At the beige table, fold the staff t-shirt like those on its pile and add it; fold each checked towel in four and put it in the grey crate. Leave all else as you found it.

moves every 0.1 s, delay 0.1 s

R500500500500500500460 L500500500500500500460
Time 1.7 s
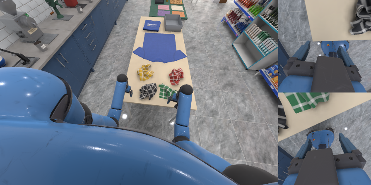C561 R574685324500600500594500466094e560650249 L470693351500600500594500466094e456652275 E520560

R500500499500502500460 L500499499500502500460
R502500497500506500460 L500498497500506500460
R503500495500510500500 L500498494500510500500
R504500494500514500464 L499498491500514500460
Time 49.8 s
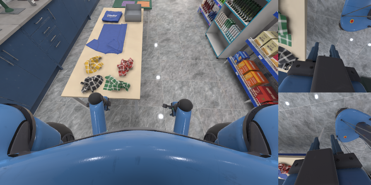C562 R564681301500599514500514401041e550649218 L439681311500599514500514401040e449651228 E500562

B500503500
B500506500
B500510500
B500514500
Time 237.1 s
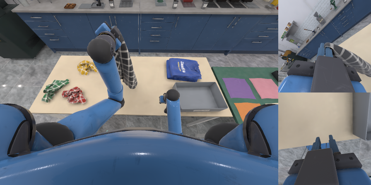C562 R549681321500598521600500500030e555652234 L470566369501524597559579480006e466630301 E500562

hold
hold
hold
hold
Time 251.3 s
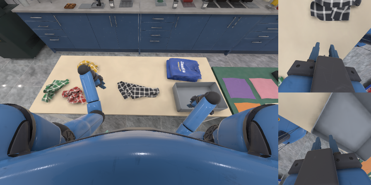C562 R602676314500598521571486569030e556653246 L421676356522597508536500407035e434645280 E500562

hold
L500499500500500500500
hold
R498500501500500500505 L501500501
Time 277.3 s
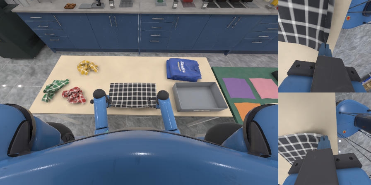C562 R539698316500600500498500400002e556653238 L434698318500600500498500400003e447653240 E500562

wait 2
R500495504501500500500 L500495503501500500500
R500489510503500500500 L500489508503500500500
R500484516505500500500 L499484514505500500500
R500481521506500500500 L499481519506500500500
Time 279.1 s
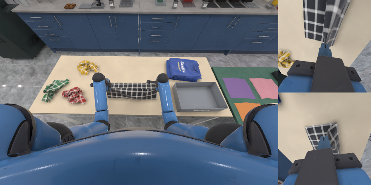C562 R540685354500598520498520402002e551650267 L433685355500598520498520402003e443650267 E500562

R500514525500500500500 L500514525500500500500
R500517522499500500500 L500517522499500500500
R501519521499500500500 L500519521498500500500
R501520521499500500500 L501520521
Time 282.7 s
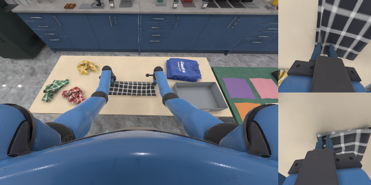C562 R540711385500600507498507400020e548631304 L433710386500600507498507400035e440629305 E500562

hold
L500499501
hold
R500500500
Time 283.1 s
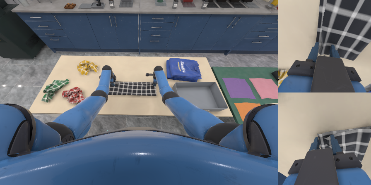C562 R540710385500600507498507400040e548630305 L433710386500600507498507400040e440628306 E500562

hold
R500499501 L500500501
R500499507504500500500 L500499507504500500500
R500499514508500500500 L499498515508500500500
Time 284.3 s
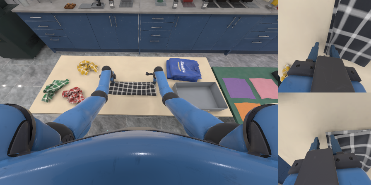C562 R540710393500598522498522402040e548631304 L432710395500598522498522403040e440629306 E500562

R497481502500499499500 L497480503
R491477499500495499500 L494475499
R486478495499491499500 L492476492
R483484491499487498500 L491480486500500501500
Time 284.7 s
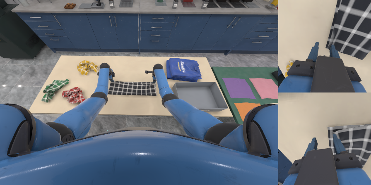C563 R538701393500598522504522403055e548632302 L430701395500597522498522403040e439630304 E500562

R481489489498484497500 L491483483
R480491488498484497500 L490485482499500501500
R480491489498484498500 L490486483
R481491489498483498500 L490486483499500501500
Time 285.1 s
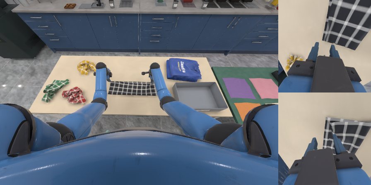C562 R529696389499598520527519406055e545634299 L426693388499598522498522402040e439636296 E500562

R480490488498483498500 L491486483
R481491488498484498500 L491485483499500501500
R481491488498484497500 L490485482
R481491488499484497500 L490486482
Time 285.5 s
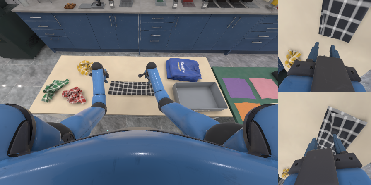C562 R521692383498599516551515415055e542635296 L421687380498598521498521402040e438640290 E500562

R480491489499484498500 L491486483499500501500
R480494490498484498500 L490489484499499501500
R480498491498484498500 L490492486500498501500
R479502493498484498500 L490496487500497501500
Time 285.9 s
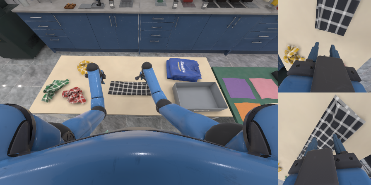C562 R512689379498599514571511431055e538636295 L417681373496598521499521402040e437642285 E500562

R478504494498484498500 L489498487500496501500
R478505494498484498500 L488498487500496501500
R479505494499483498500 L489498487500496501500
R479505494499483498500 L489498488500496501500
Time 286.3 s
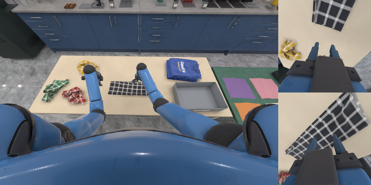C562 R502691376498599510587507451055e534634296 L412680367494598521504521402040e437645281 E500562

R479505493498484498500 L489498487500496501500
R478505493498484499500 L489498487501496501500
R479505494499484499500 L489498488501497501500
R479505494499484498500 L489498488500497501500
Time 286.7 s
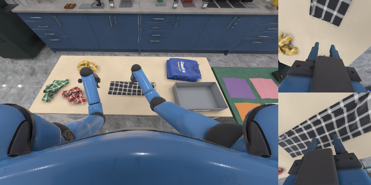C562 R492694373498600507597504474055e529632297 L407679361491597521509522403040e436646277 E500562

R480504494498484498500 L489498488500496501500
R483503495499487499500 L491498490500497501500
R488503496499491499500 L494499493500498501500
R494501498 L497499496
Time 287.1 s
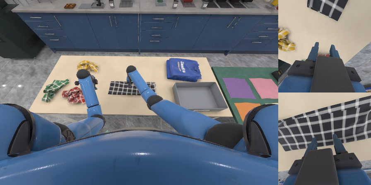C562 R484696370500600505600500496055e524629298 L403678356489597521513523404040e436647273 E500562

R499499500500499500500
hold
hold
R500504500
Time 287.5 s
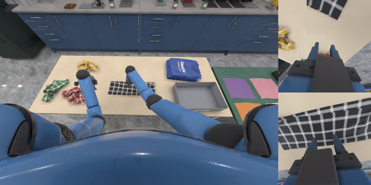C562 R483696370500600505600500498055e523628299 L402678356488597521514523404040e436648273 E500562

R499509500
R499514501
R499517501500501500500
R499518501
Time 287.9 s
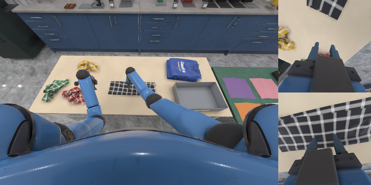C562 R483701371500600505600500498055e523627300 L402678356488597521514523404040e436648273 E500562

R498519501
R499519500
R499518501
R500514501
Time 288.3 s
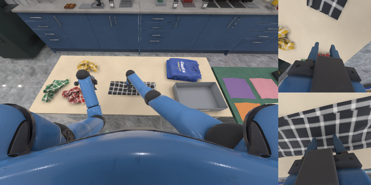C562 R483710371500600505600500497055e520622303 L402678356488597521514523404040e436648273 E500562

R500509500
R500505499
hold
hold
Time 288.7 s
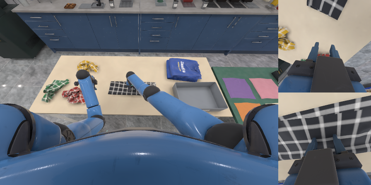C562 R483713371500600505600500497055e518617307 L402678356488597521514523404040e436648273 E500562

hold
R500501500500500500497
hold
hold
hold
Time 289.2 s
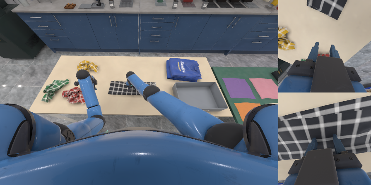C562 R482713371500600505600500497055e518617307 L402678356488597521514523404040e436648273 E500562

R501501499500500500497
hold
R500501499500500500497
hold
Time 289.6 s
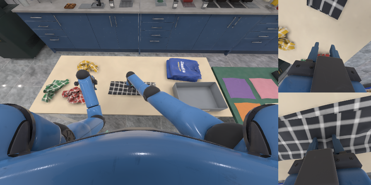C562 R483713371500600505600500497049e518617307 L402678356488597521514523404040e436648273 E500562

R501501499500500500497
hold
R500501500500500500497
hold
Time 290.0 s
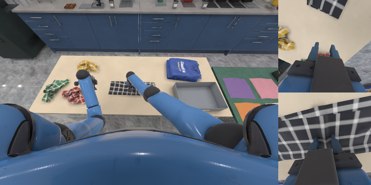C562 R483713371500600505600500497044e518618307 L402678356488597521514523404040e436648273 E500562

R501501499500500500497
hold
R501501500500500500497
hold
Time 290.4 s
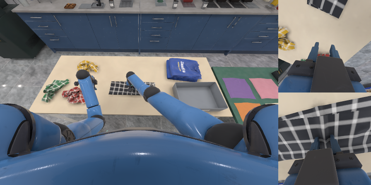C562 R483713371500600505600500497038e518618306 L402678356488597521514523404040e436648273 E500562

R500501499500500500497
hold
R500501500500500500497
hold
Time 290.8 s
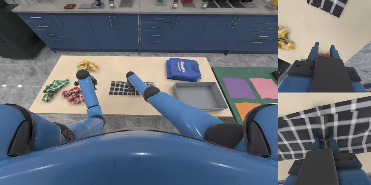C562 R482713371500600505600500497033e518618307 L402678356488597521514523404040e436648273 E500562

R501501500500500500497
hold
R500501499500501500497
hold
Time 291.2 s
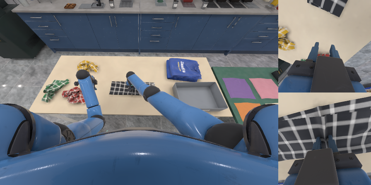C562 R483713371500600505600500497027e518617307 L402678356488597521514523404040e436648273 E500562

R501501499500500500497
hold
R500501500500500500497
hold
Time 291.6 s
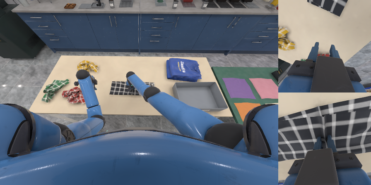C562 R483713371500600505600501497022e519618306 L402678356488597521514523404040e436648273 E500562

R500501500500500500497
hold
R501501499500500500497
hold
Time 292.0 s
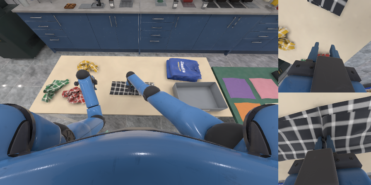C562 R482713371500600505600501497017e518617307 L402678356488597521514523404040e436648273 E500562

R500501500500500500497
hold
R500501500500500500497
hold
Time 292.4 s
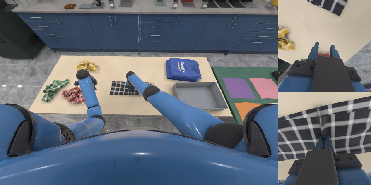C562 R482713371500600505600501497012e518617307 L402678356488597521514523404040e436648273 E500562

R501501499500500500497
hold
hold
R500501500
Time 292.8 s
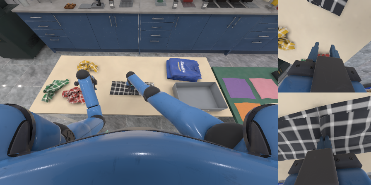C562 R483713371500600505600501497005e518618307 L402678356488597521514523404040e436648273 E500562

hold
R500501499500499500507
hold
hold
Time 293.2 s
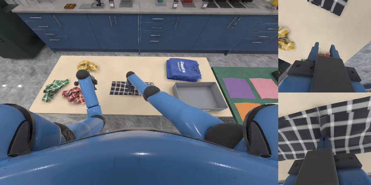C562 R482713371500600505600501497005e518617307 L402678356488597521514523404040e436648273 E500562

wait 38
R501501500500500500490
hold
hold
hold
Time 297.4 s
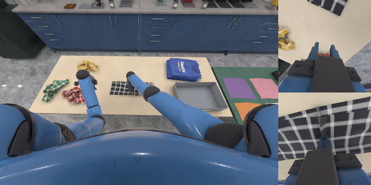C562 R483713371500600505600501497005e518618307 L402678356488597521514523404040e436648273 E500562

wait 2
R500494500
R500486500
R500476500
R501469499499500500500
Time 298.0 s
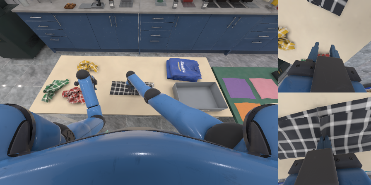C562 R483710371500600505600501497005e520621304 L402678356488597521514523404040e436648273 E500562

R501466499
R500466500
R500466500499499500500
R500466500
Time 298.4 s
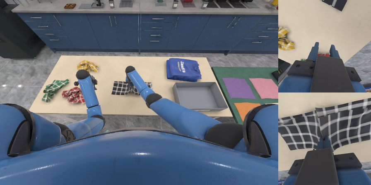C562 R483696371499600504600501497005e523627300 L402678356488597521514523404040e436648273 E500562

R501466500500500502500
R501467500500500504500
R502467499500500505500
R502467499500500505500
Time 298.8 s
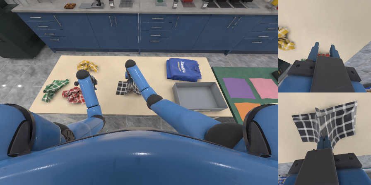C562 R483681371496600504600504498005e524628299 L402678356488597521514523404040e436648273 E500562

R501467499500499504500
R501466500500499504500
R501466500500500505500
R501468500501500505500
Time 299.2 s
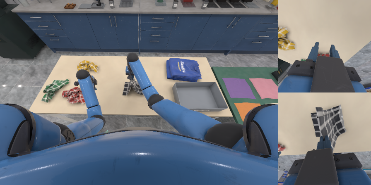C562 R484666371489599505599511499005e526628299 L402678356488597521514523404040e436648273 E500562

R501474499501500504500
R501482499500500503500
R500491500
R500497500
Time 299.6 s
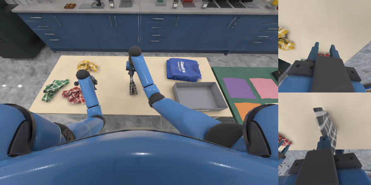C562 R484654370483598506598518499005e527627301 L402678356488597521514523404040e436648273 E500562

hold
hold
hold
hold
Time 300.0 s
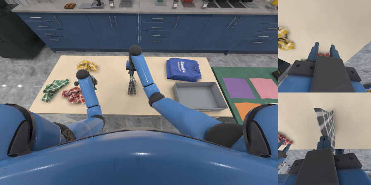C562 R484653370482598505598518499005e527627301 L402678356488597521514523404040e436648273 E500562

hold
hold
hold
hold
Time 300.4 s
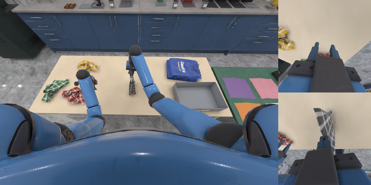C562 R484653370482598505598518499005e527627301 L402678356488597521514523404040e436648273 E500562

hold
hold
hold
hold
